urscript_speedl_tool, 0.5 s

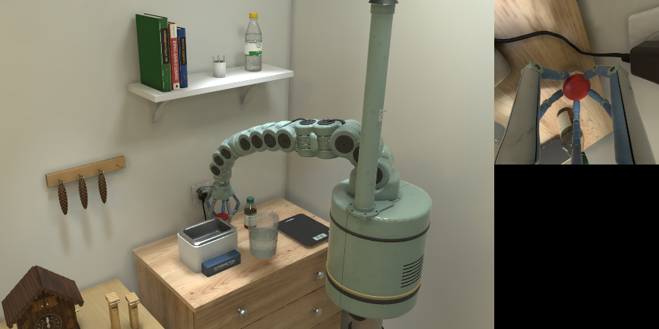R -103 1016 1891, -3 94 34, 65 -24 72, 52, tips 0 -34 191, 31 -10 191, 18 24 191, -20 27 191, -32 -10 191. Camera 1072, 0 38 92, 100 0 0

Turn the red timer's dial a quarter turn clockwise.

speedl(in_tool([-0.001, -0.001, 0.002, -0.03, -0.03, 0.11]), a=5)
rq_move(202)
set_thumb([0.000, 0.000, 0.000])
set_index([-0.002, -0.002, 0.000])
set_middle([0.000, 0.000, 0.000])
set_ring([-0.002, 0.000, 0.000])
set_little([0.000, 0.000, 0.000])
